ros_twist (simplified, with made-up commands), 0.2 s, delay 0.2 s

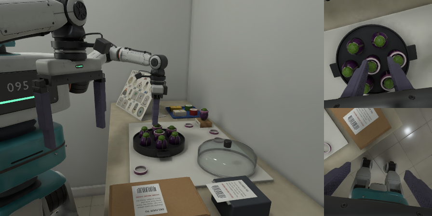R 301 41 257, 0 0 -100, 0 -100 0, 128. L 205 517 128, -4 -3 -100, -57 82 0, 45. Base. Camera 707 -259 455, -49 82 -28, 85 52 2

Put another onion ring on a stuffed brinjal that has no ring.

right_twist: {linear: {x: 0.000, y: 0.000, z: 0.000}, angular: {x: 0.00, y: 0.00, z: 0.00}}
right_gripper: {position: 0.128}
left_twist: {linear: {x: 0.102, y: -0.275, z: -0.007}, angular: {x: -0.29, y: 0.38, z: 0.11}}
left_gripper: {position: 0.059}
cmd_vel: {linear: {x: 0.000, y: 0.000}, angular: {z: 0.00}}
